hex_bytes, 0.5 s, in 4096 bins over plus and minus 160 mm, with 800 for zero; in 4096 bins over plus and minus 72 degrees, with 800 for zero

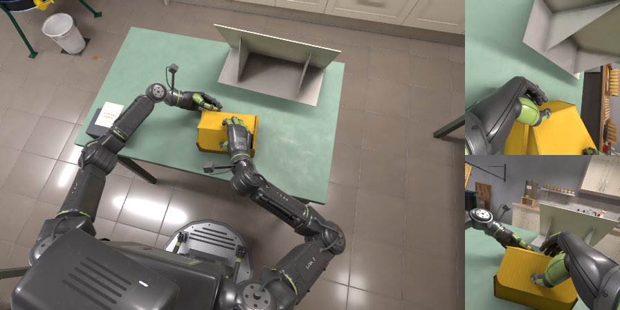R -59 760 347, -39 78 48, 22 -43 88, 52, tips 15 12 125, 21 79 126, 4 77 125, -13 80 122, -27 82 110. L -93 831 484, 87 12 -48, -27 -70 -66, 15, tips 17 -32 124, 21 -62 126, 4 -62 125, -13 -62 122, -27 -65 109. Base. Camera 909, -4 94 34, 100 4 0

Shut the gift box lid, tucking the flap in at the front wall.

76A7D390A9498088C76587FE7D17F480084B80080585C8008018607FC80284A7F97FF8077FF800800800D167DE80B800800800800800800800800800800800800800800800800
